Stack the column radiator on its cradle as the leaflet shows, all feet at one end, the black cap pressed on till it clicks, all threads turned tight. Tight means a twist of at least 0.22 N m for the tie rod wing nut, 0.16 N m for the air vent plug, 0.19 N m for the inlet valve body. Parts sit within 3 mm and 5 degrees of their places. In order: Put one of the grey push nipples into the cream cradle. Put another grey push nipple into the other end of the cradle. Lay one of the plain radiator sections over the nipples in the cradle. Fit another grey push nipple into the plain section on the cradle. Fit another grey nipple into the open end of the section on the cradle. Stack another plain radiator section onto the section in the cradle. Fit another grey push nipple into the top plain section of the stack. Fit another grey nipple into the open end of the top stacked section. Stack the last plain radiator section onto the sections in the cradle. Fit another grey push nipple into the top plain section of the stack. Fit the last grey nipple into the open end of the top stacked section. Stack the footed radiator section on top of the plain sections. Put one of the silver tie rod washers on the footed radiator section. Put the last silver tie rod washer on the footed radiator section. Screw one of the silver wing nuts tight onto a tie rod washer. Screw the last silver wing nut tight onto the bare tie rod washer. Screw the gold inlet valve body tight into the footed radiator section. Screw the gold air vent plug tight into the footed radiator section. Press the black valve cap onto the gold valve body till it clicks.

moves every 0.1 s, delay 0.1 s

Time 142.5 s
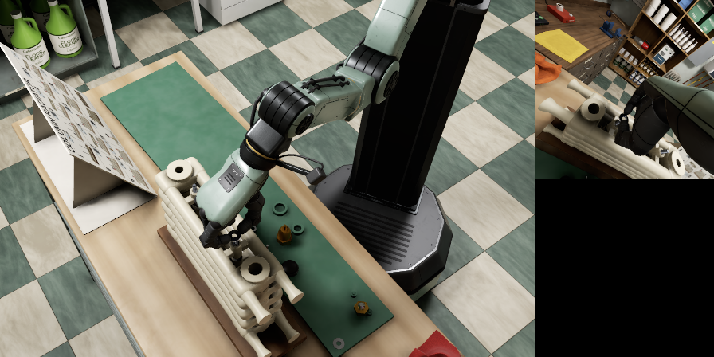C552 R486714386499600500418500443007t522537629i524573631m508553581r486549573e553695470

R500505500
R499505500
R500504500
hold
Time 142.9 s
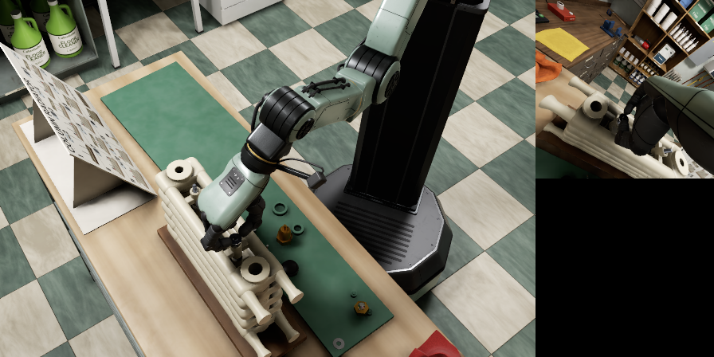C552 R486717386500600500418500443007t522537629i524573631m508553581r486549573e553696471

R500500500
hold
hold
R500503500
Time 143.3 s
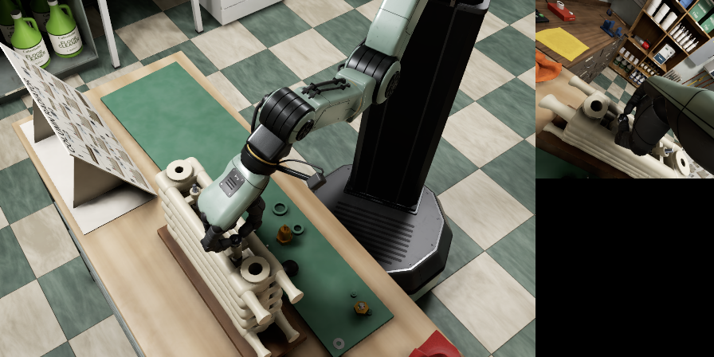C552 R486717386499600500418499443007t522537629i524573631m508553581r486549573e554696471

R500507500
R500507500
R500505500t501502499i500498499m500500501
Rt500501500i500499500
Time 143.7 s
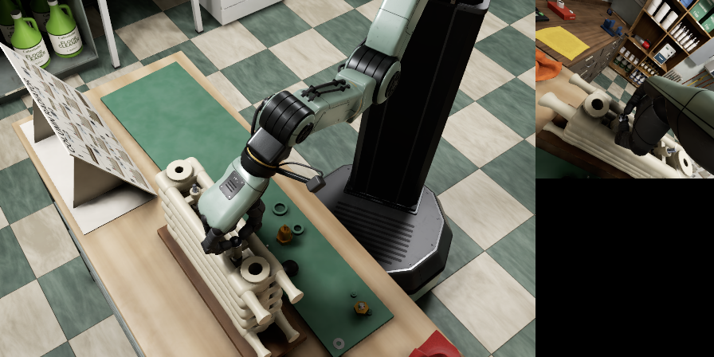C552 R486719386500600500418500443007t522537629i524573631m508553581r486549573e554696472

Rt500499500i500501500m500500499
Rm500500499
Rt500498500i500502500
Rt500497500i499505500m500500503r500500502
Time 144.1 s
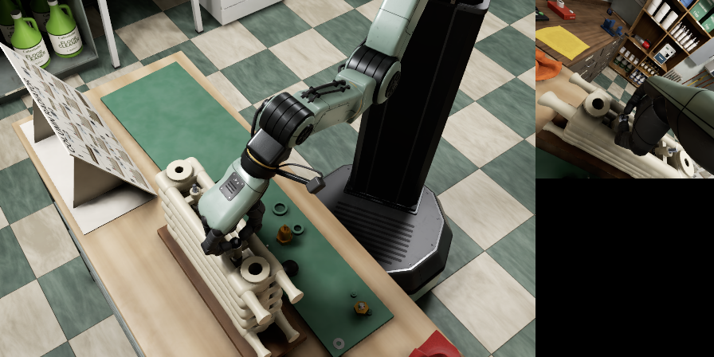C552 R486720386499600500418499443008t522536629i524574631m508553581r486549573e554697472

Rt500496500i499505500m500499506r500499504
Rt500498500m500499506r500499505
Rm500500505r500499504
hold
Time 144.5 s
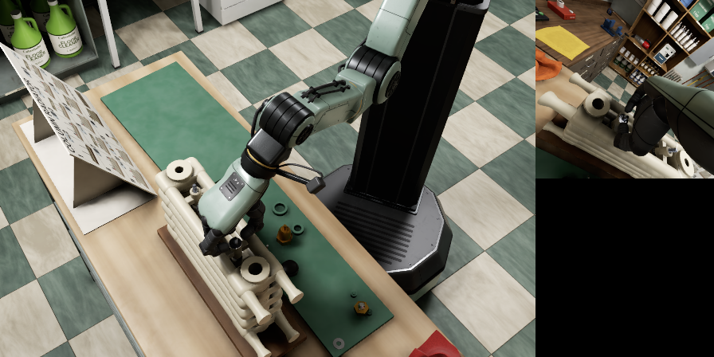C552 R486720386499600500418499443014t522533629i523579631m508552586r486548577e554697472

R501499500i500499500m500500502r500500502
R503491500t500501500
R507484499
R520484497
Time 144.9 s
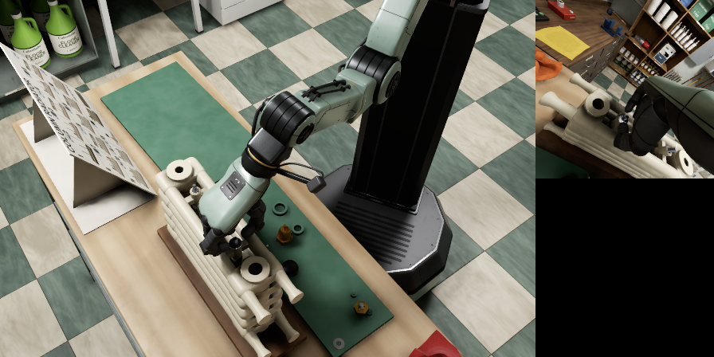C552 R487718386499600500418500443013t522533629i523579631m508552589r486548580e554696472

R535490496499499501500
R546499498
R552506500500499501500
R553512500499499501500
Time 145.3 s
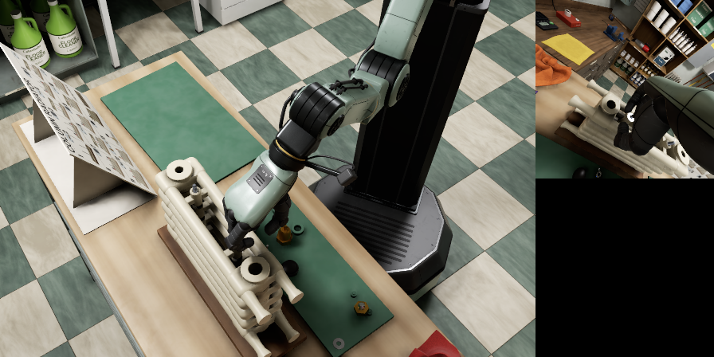C552 R500714385498600498419498442012t522534629i523579631m508552589r486548580e561700472

R551518499499499501500
R546527496
R540534491
R533539486
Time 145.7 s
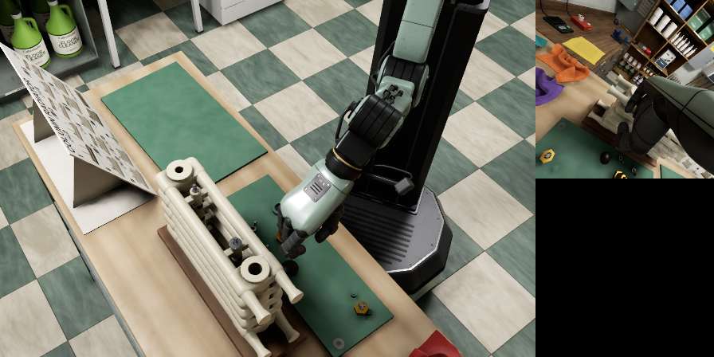C552 R522722384496600497419495441012t522534629i523579631m508552589r486548580e573707478

R526543482
R519545478501500499500
R513545475501501499500
R507544473500501498500
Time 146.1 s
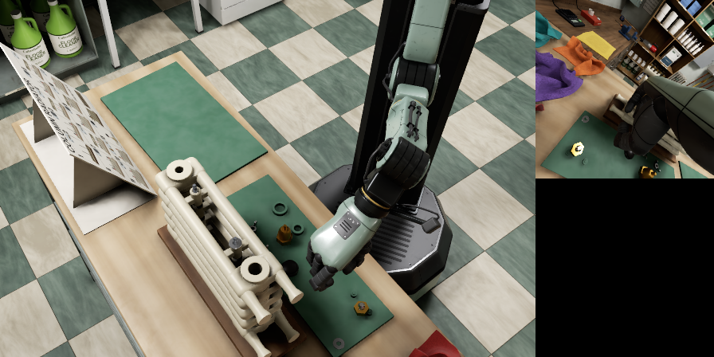C552 R534740377497600499419497441012t522534629i523579631m508552589r486548580e579708479

R504544473500501498500
R502541476
R500538480499500499500
R499532487499500499500
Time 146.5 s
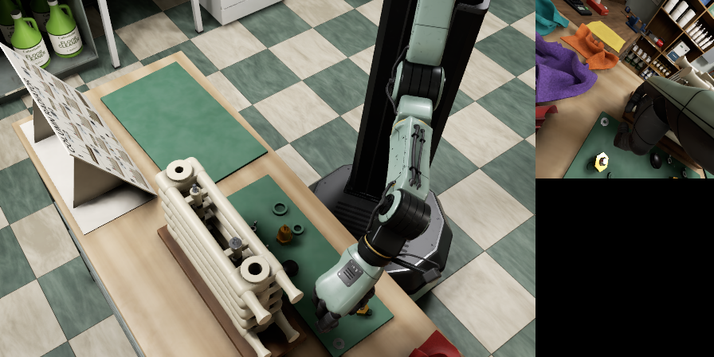C552 R537760366499600501418500442012t522534629i523579631m508552589r486548580e579703471

R499525494
R499514498
R499505500
hold
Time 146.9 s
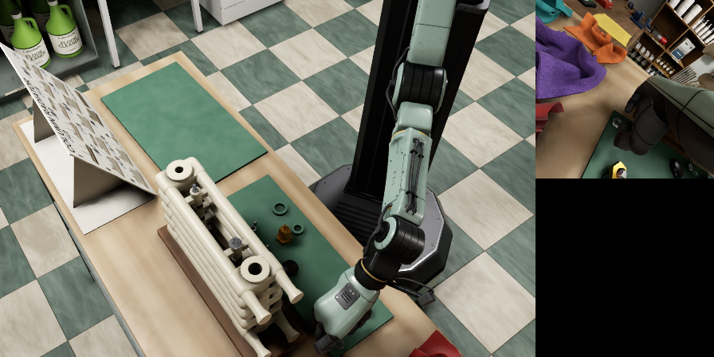C552 R537771362500600500418500442012t522534629i523579631m508552589r486548580e578700466

hold
R499506500
R499513500500501500500
R500514500
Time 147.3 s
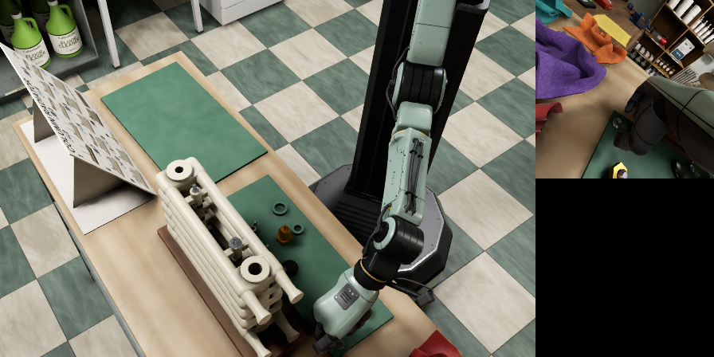C552 R537772362500600500418500442012t522534629i523579631m508552589r486548580e578700466

R500511499
R500510500
R500508501
R500505501
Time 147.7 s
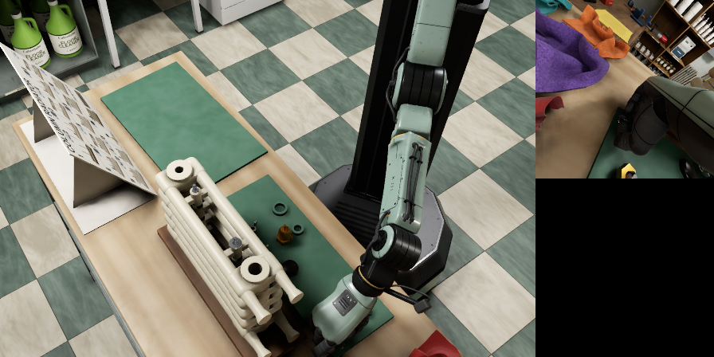C552 R537778362500600500418500443012t522534629i523579631m508552589r486548580e578699464

hold
hold
Rt500503499i500497500
Rt500504499i500495500
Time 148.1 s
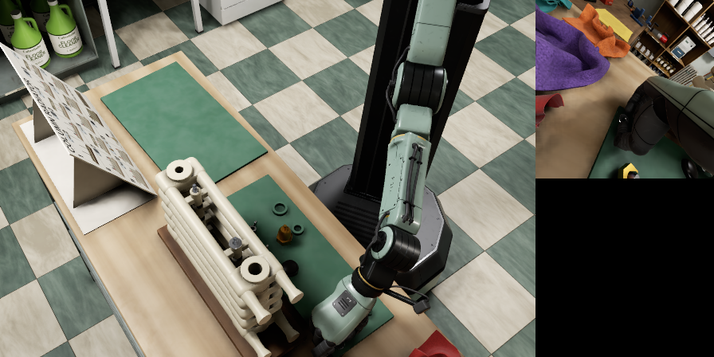C552 R537778362500600499418500443012t522534629i523578630m508552589r486548580e578699464

Rt500504500
Ri500496500
Rt500500501i500499500
Rt500499499m500500499r500500499
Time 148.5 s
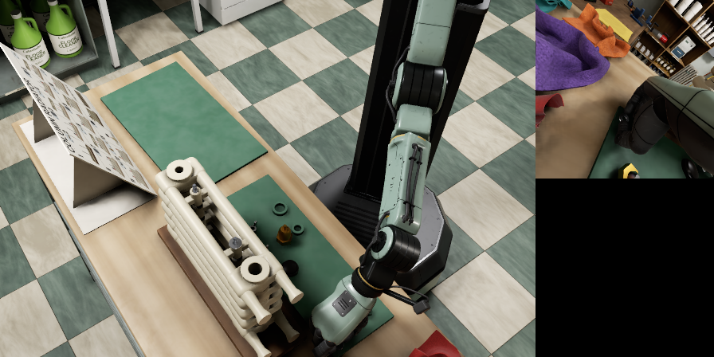C552 R537778362500600499418500443006t522538629i524574630m508552589r486548580e578699464

Rt501501498i501497499m500500496r500500496
hold
R500499500t500503499i500497499m500500496r500500496
R500495500m500500496r500500497
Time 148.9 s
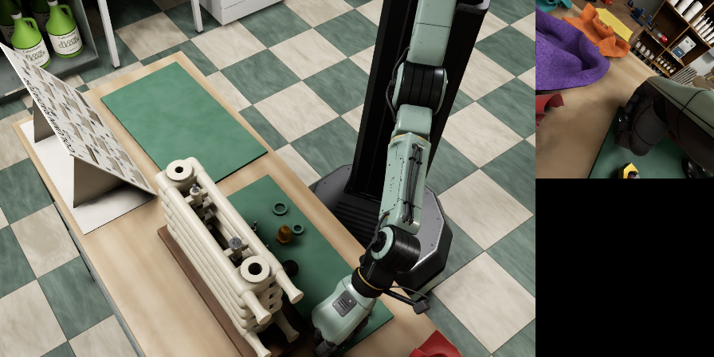C552 R537779362500600500418500443007t523537628i524573630m508552586r486548576e578699464

R500492500t500503499i500497499m500500496r500500497
R500491500m500500496r500501497
R500487501i501496499m500500496r500501497
R500479503
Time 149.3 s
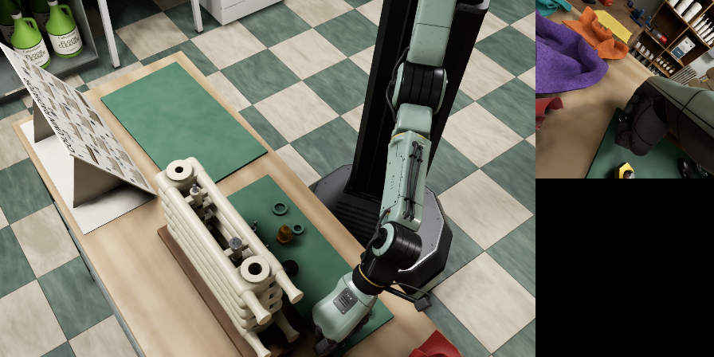C552 R537774362500600500418500443007t522537628i524573630m508552580r486549572e578700466

R500474509t500504499m500501498r500501498
R499472518500499501500
R498471523
R495469528500499501500
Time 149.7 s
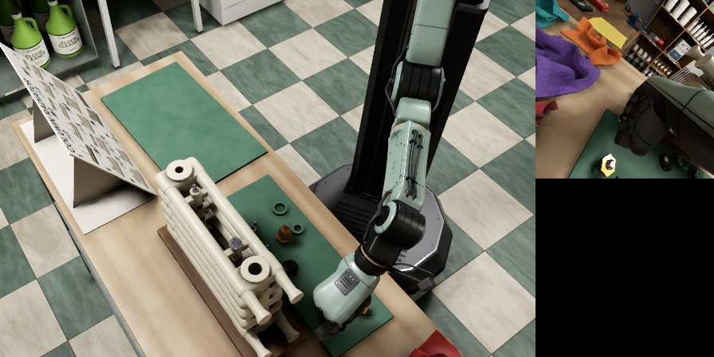C552 R536764368499600499418499442007t522537629i524573631m508553578r486550570e579704472

R491467532500499501500
R486465535
R481463535500500501500
R478463534
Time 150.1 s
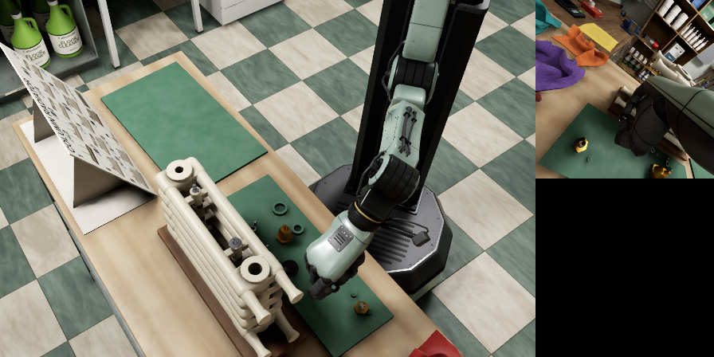C552 R532748381498600498419497442007t522537629i524573631m508553578r486550570e579710483

R476463534
R474463532501500500500
R471463530
R466465528
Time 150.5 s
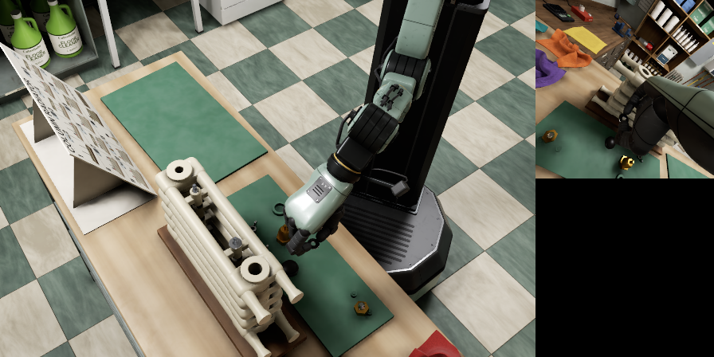C552 R521732396497600497419496442007t522537629i524573631m508553578r486550570e577713490

R461467524
R456471521
R453476518
R450480515501501499500
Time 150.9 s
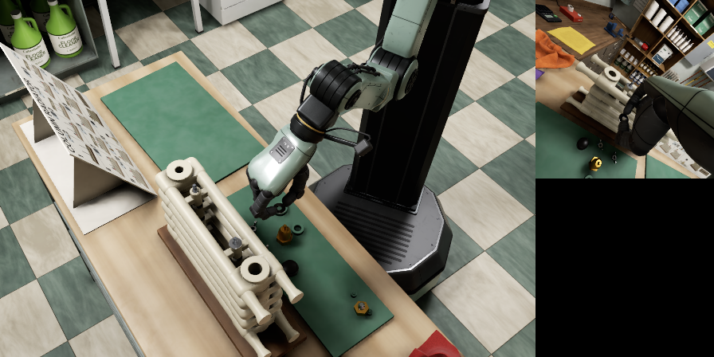C552 R503719406497600497419496442007t522537629i524573631m508553578r486550570e568711489

R449483513
R448484513501501499500
R448485513501501499500
R452490512
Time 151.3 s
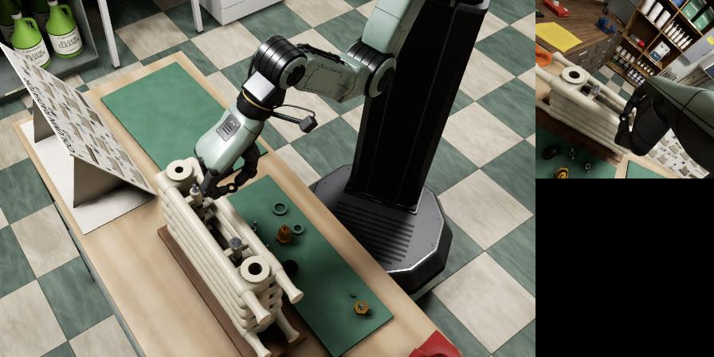C552 R481711412499600499418499442007t522537629i524573631m508553578r486550570e554704485

R459497510501500500500
R473505507
R488512503
R497512500
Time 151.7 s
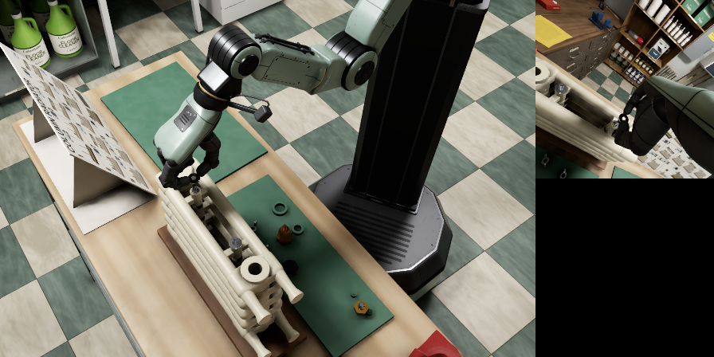C552 R465711415501600500418501442007t522537629i524573631m508553578r486550570e543698484

hold
hold
hold
R501503500
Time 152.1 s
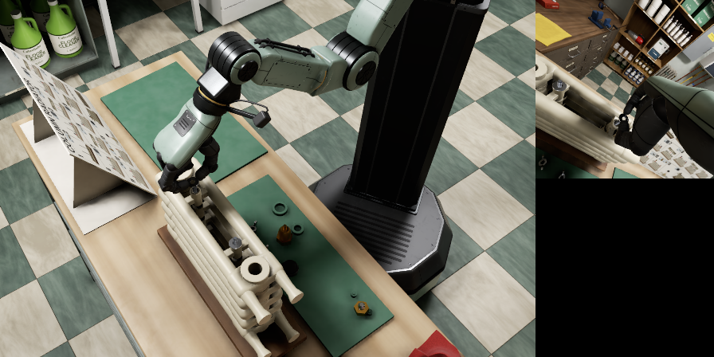C552 R465714415500600500418500442007t522537629i524573631m508553578r486550570e544699485

R502505500
R502505500
R501504500
R500505500
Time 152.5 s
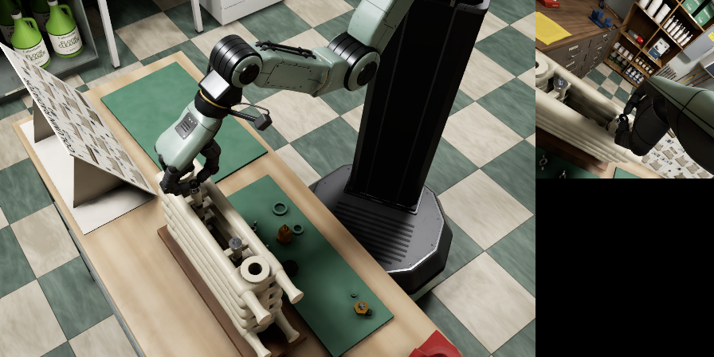C552 R466715415500600500418500442007t522537629i524573631m508553578r486550570e545700485

R500505500
R500503500
hold
hold
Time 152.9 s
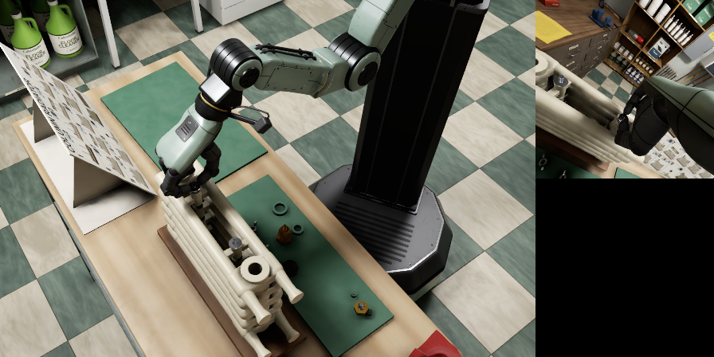C552 R465717415500600500418500442007t522537629i524573631m508553578r486550570e545700486

R500503500
R500507500
R500507500
R500505500t501503499r500501499
Rt500501500i500499500r500501500
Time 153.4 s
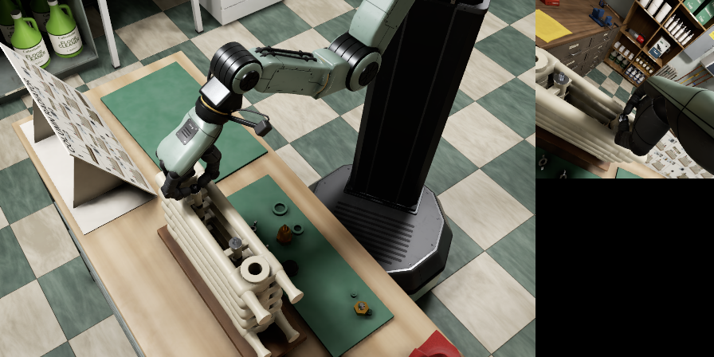C552 R465719415500600500418500442007t522537629i524573631m508553578r486550570e546701486

Rt500499500i500501500r500499500
Rr500499501
Rt500499500i500502500
Rt500496500i499505500m500499505r500499504
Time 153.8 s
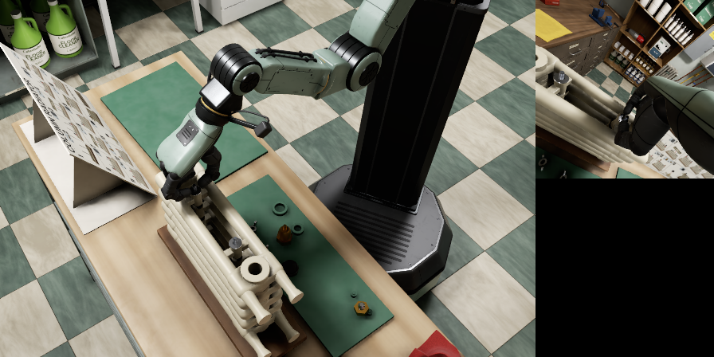C552 R465720415500600500418500442008t522536629i524573631m508553578r486550570e546701487

Ri499506500m500500507r500499506
Rt500498500m500499508r500499507
R500499500m500500506r500500505
R500491500m500500504r500500503
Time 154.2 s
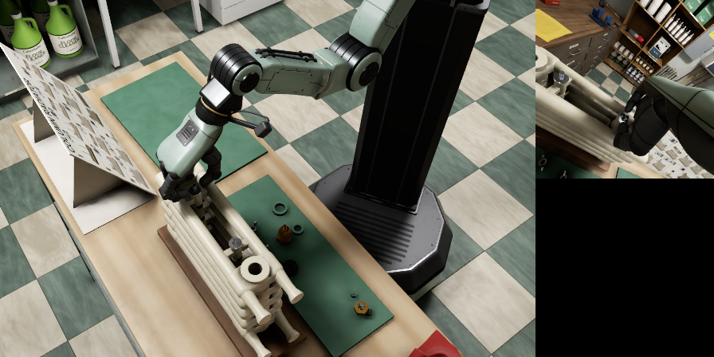C552 R465720415500600500418500442014t522533629i523579631m508552585r486549576e546701487

R500482500m500500503r500500502
R500479500
R500482500m500500501
R500490500
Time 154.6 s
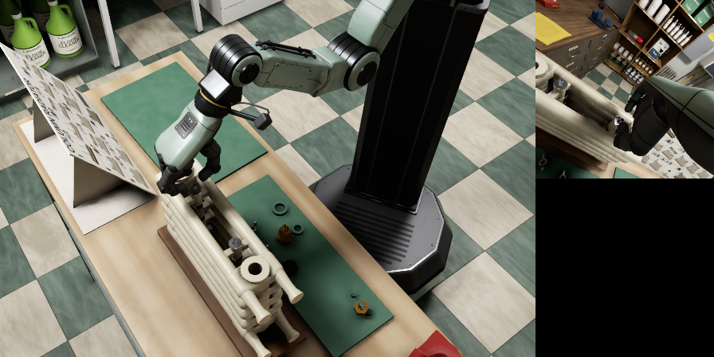C552 R465714415500600500418500443014t522533629i523580631m508552589r486549579e544699485

R500497500
hold
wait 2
Rt501497505i499505507
Rt501485515i497518516
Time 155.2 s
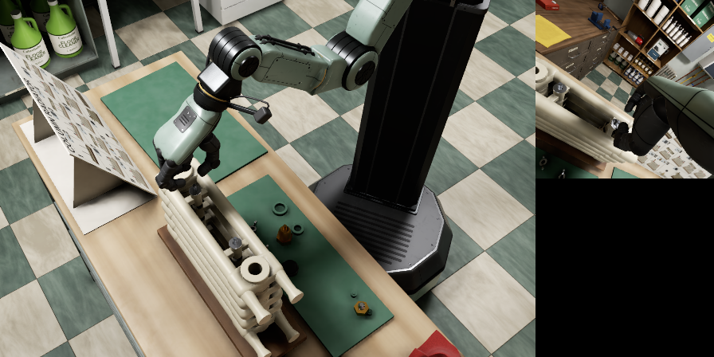C552 R465711415500600500418500442014t522533629i523580631m508552590r486549579e544698484

Rt499471519i496534517
Rt498463513i498533510
Rt498471504i500524501
Rt498485499
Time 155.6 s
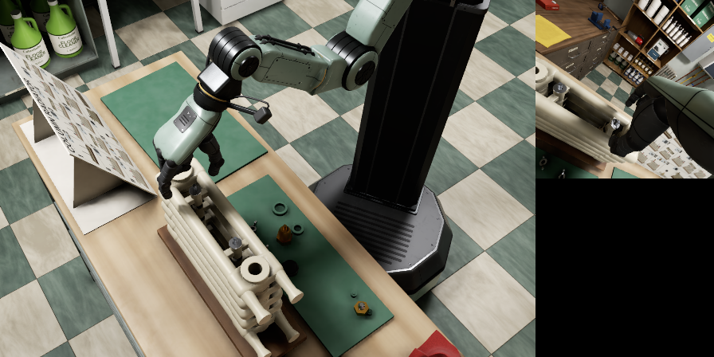C552 R465711415500600500418500442060t522504649i519615650m508552590r486549579e544698484

Rt498493498i500504499
Rt499497499
hold
R500497500
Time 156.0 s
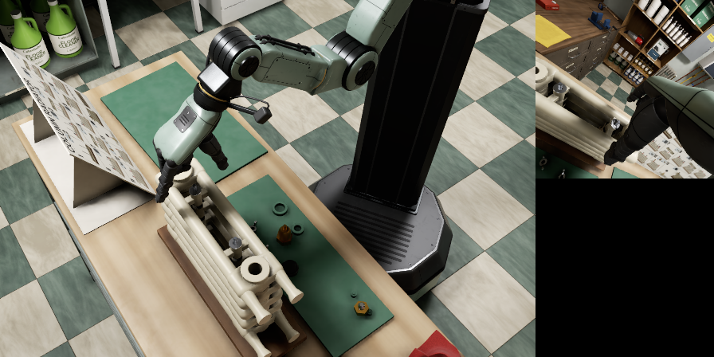C552 R465711415500600500418500442082t519488648i520625649m508552590r486549579e544698484

R500492500
R503489501t500508501i500492501
R508488503500499500500t500511501i500489501
R514490506499497500500t500513501i500488501
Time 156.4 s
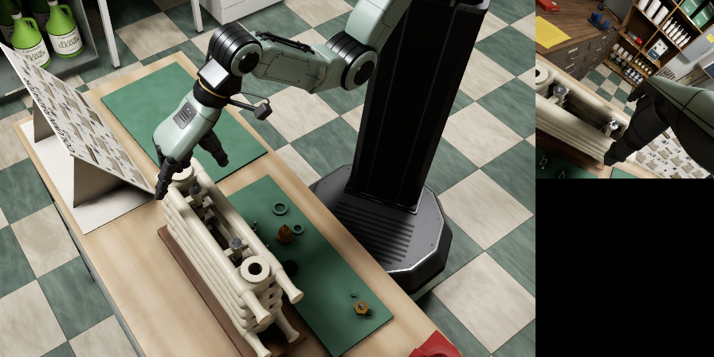C552 R466708416500600500418500443079t520489648i520623649m508552590r486549580e543698484

R521494510499495501500t500511500i500490500
R526499513500494501500t500511500i500490500
R530502514500494500500t500511500i500489500
R531506515500494500500t500511500i500489500
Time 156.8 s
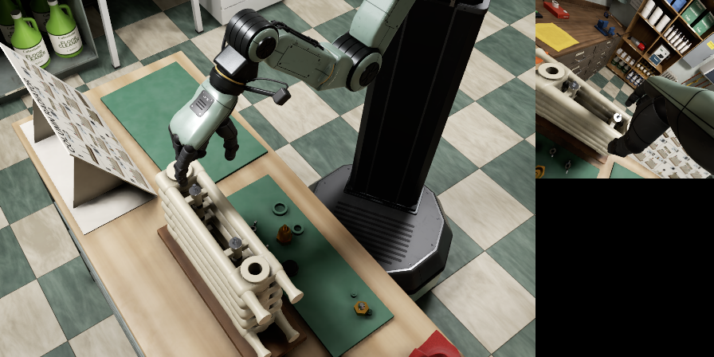C552 R476706420498600499423498436053t520507649i520605650m508552590r486549580e549703489

R529510515500493500500t500511500i500489500
R528514515500493500500t500510500i500490500
R525518516500493499500t500508500i500495500
R522521514500494499500t500502500i500496500
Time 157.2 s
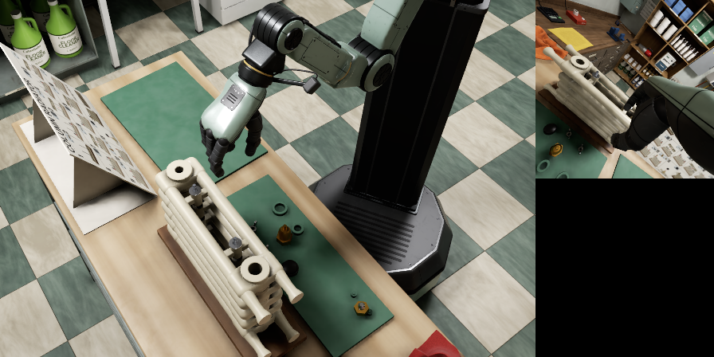C552 R487709426497600498429496430035t520518649i520593650m508552590r486549580e556709495

R516523510500495499500t500502500i500497500
R510528507500494499500m500500499
R506532504500494499500t500499500i499500500m500501500
R503534502501495500500t500501500i500499500
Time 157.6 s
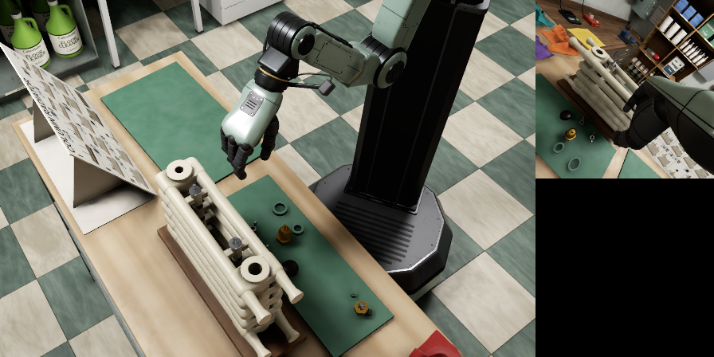C552 R495722431498600498436497423029t519522649i520589650m508552589r486549580e566715505

R501535500501495500500t500505499i500496499m500500499r500500499
R500535499500495500500t500501500i500499500m500500501r500500501
R499535498500495500500t500501500m500500501
R498535499500495500500t500499501m500500501r500500501
